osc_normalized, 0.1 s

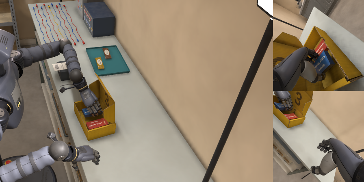R 456 -402 163, 7 5 -100, 84 54 9, 64, tips 15 7 124, 21 86 125, 4 86 125, -12 87 122, -27 85 110. L 500 40 50, 35 12 -93, -32 95 0, 49, tips 15 -14 124, 21 -78 125, 4 -78 125, -12 -74 122, -27 -87 110. Base. Camera 460 -1221 1260, 17 75 -64, 99 -13 10

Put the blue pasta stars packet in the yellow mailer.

[0.000, 0.000, 0.000, 0.000, 0.000, 0.000, -0.33, 0.000, 0.000, 0.000, 0.000, 0.000, 0.000, 0.000, 0.000, 0.000, 0.000, 0.000, 0.000, 0.000, 0.000, 0.000, -0.001, -0.002, -0.047, 0.000, 0.000, 0.000, 0.29, 0.000, 0.000, 0.000, 0.000, 0.000, 0.000, 0.000, 0.000, 0.000, 0.000, 0.000, 0.000, 0.000, 0.000, 0.000, 0.000, 0.000, 0.000]
